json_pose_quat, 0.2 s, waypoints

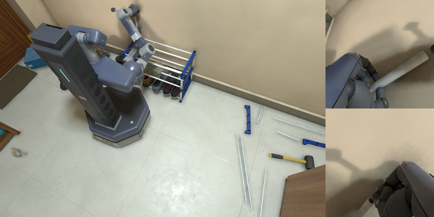R 674 72 614, 43 7 -90, 90 -6 43, 0, tips 21 44 81, 18 48 125, 6 43 75, -10 40 66, -22 38 59. L 689 74 491, 100 0 -1, 0 -100 0, 2, tips 18 -35 105, 18 -60 106, 7 -45 63, -10 -43 56, -22 -42 51. Base. Camera -533 -692 1586, 43 21 -88, 36 -93 -5
{"right": {"position": [0.674, 0.072, 0.614], "rotation": [0.129, 0.703, 0.674, 0.185], "gripper": 0.000, "thumb": [0.021, 0.044, 0.081], "index": [0.018, 0.048, 0.125], "middle": [0.006, 0.043, 0.075], "ring": [-0.010, 0.040, 0.066], "little": [-0.022, 0.038, 0.059]}, "left": {"position": [0.689, 0.074, 0.491], "rotation": [0.000, 0.709, 0.003, 0.705], "gripper": 0.002, "thumb": [0.018, -0.035, 0.105], "index": [0.018, -0.060, 0.106], "middle": [0.007, -0.045, 0.063], "ring": [-0.010, -0.043, 0.056], "little": [-0.022, -0.042, 0.051]}, "base": [0.000, 0.000, 0.000]}

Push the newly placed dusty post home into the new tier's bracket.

{"right": {"position": [0.674, 0.072, 0.604], "rotation": [0.130, 0.700, 0.677, 0.186], "thumb": [0.022, 0.044, 0.080], "ring": [-0.010, 0.040, 0.067], "little": [-0.022, 0.038, 0.060]}, "left": {"position": [0.689, 0.074, 0.490], "gripper": 0.000, "thumb": [0.019, -0.051, 0.096], "index": [0.022, -0.044, 0.098], "ring": [-0.010, -0.044, 0.055], "little": [-0.021, -0.040, 0.053]}, "base": [0.000, 0.000, 0.001]}
